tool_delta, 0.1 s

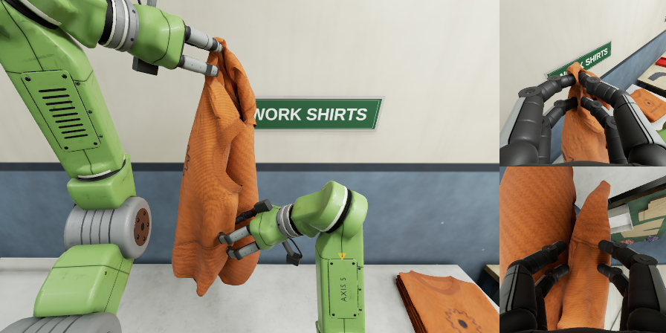R -34 373 408, -69 59 43, -53 0 -85, 42, tips 19 -29 147, 18 29 147, -18 29 146, -18 -28 147. L -65 8 453, 60 26 75, 74 17 -65, 0, tips 20 -1 146, 18 -16 145, -18 -13 145, -18 2 147. Base. Head 0 26. Camera 859, 0 44 90, 100 0 0

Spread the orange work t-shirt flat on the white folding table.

R494502510500500500501t500500500i500500500m500500500r500499500 L500500500500500500500t498470477i500543473m500543470r500458464 B500500500
